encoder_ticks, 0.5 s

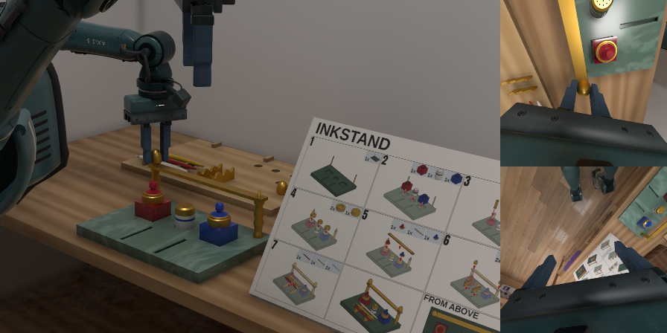R joints 147 33 -105 102 -41 98 -114, 332 -117 401, 0 0 -100, 0 100 0, 110. L joints 54 95 -57 124 -89 86 -42, 316 407 117, 0 0 -100, -95 -30 0, 24. Torso joints 374. Base. Camera 213 -1132 613, 17 93 -32, 98 -17 3
3721,2424,849,3213,1585,3163,754,110,2668,3131,1398,3464,1033,3030,1568,24,374,0,0,2048

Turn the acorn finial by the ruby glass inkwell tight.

3720,2424,849,3212,1585,3164,753,110,2684,3129,1382,3464,1031,3028,862,20,373,0,0,2048
